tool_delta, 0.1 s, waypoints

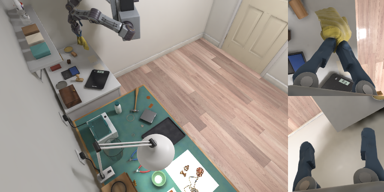R -645 878 1483, 0 100 0, -96 0 -29, 72. L -592 885 1340, -4 97 25, 98 -1 18, 2. Base. Camera 1182, 0 81 59, 100 1 0

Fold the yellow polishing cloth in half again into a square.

L500500500500500500503 B500500500
